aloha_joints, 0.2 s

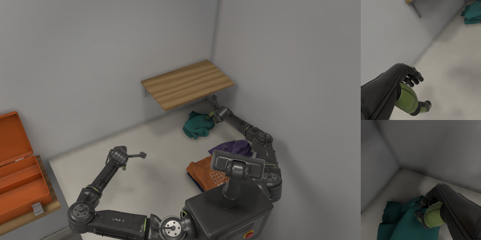R joints 73 38 -77 49 54 -50 113, 731 -376 44, 54 42 -73, 28 -91 -32, 0, tips 16 40 122, 16 56 124, 6 44 63, -10 41 57, -21 41 51. L joints 104 60 -102 110 69 -53 42, 533 224 165, 9 -2 -100, -95 29 -9, 50, tips 15 -14 125, 21 -79 125, 4 -80 125, -13 -79 122, -27 -82 109. Torso joints 365. Base. Camera -451 496 1429, 62 -36 -70, -46 -89 5
[1.814, 1.044, -1.786, 1.925, 1.207, -0.927, 0.738, 0.52, 0.015, -0.014, 0.125, 0.021, -0.079, 0.125, 0.004, -0.080, 0.125, -0.013, -0.079, 0.122, -0.027, -0.082, 0.109, 1.275, 0.657, -1.346, 0.852, 0.945, -0.864, 1.969, 0.00, 0.016, 0.040, 0.122, 0.016, 0.056, 0.124, 0.006, 0.044, 0.063, -0.010, 0.041, 0.057, -0.021, 0.041, 0.051, 0.365, 0.000, 0.000, 0.000]

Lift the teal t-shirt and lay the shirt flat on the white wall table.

[1.814, 1.044, -1.786, 1.926, 1.208, -0.927, 0.738, 0.52, 0.015, -0.014, 0.125, 0.021, -0.080, 0.126, 0.004, -0.080, 0.126, -0.013, -0.079, 0.122, -0.027, -0.082, 0.109, 1.275, 0.658, -1.346, 0.861, 0.941, -0.869, 1.977, 0.00, 0.017, 0.054, 0.117, 0.019, 0.042, 0.119, 0.006, 0.045, 0.063, -0.010, 0.043, 0.056, -0.021, 0.042, 0.051, 0.365, 0.000, 0.000, 0.000]
